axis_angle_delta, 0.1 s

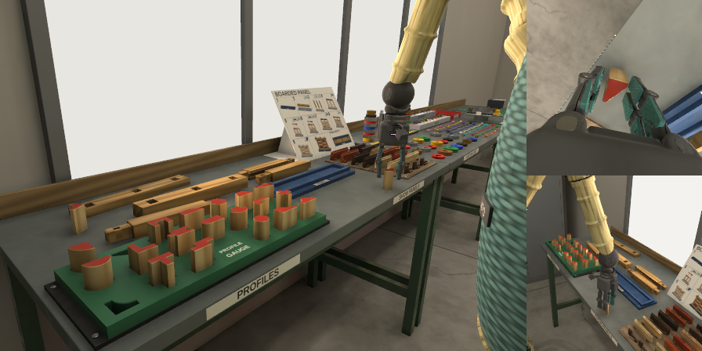R 353 -602 47, 0 0 -100, 100 7 0, 43. Base. Camera 300 518 354, 37 -88 -29, -92 -39 1

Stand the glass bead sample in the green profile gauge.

position: 0.0 0.0 -0.1; rotation: -1.00 0.09 0.00 0.5; gripper: 2.0
base: 0.0 0.0 0.0
